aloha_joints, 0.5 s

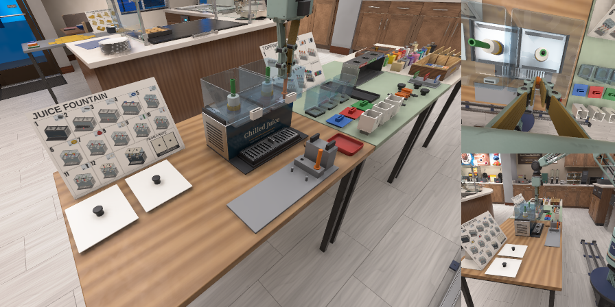R joints 37 38 76 0 66 -13, 731 -536 284, 0 0 -100, -42 -91 0, 11. Torso joints 23. Base. Camera 518 269 558, 39 -69 -61, -89 -45 -6
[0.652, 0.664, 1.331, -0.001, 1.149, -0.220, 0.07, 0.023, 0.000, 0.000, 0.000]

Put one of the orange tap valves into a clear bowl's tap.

[0.652, 0.667, 1.336, -0.001, 1.140, -0.220, 0.00, 0.023, 0.000, 0.000, 0.000]
